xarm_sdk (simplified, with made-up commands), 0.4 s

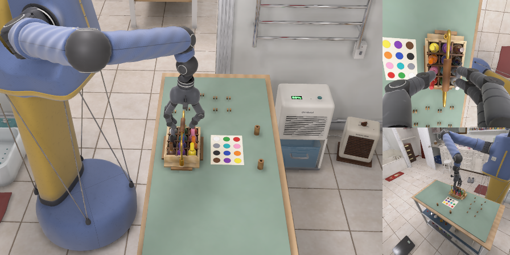R 643 -165 144, -6 -3 -100, -96 -29 7, 46, tips 0 -35 176, 15 33 178, -15 33 178. Base. Camera 1113 -1448 1309, -24 71 -66, 95 32 0
arm.set_servo_cartesian([643.3, -165.4, 144.1, 176.2, -0.6, -73.2])
arm.set_gripper_position(255)
arm.move_thumb(0.0, -35.2, 176.0)
arm.move_index(15.2, 32.9, 177.8)
arm.move_middle(-15.2, 32.9, 178.0)
base.move(0.0, 0.0, 0.0)

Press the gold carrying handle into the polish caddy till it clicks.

arm.set_servo_cartesian([642.9, -165.4, 181.7, 176.1, -0.6, -73.2])
arm.set_gripper_position(311)
arm.move_thumb(0.0, -39.6, 176.3)
arm.move_index(15.2, 38.0, 177.7)
arm.move_middle(-15.2, 38.1, 177.9)
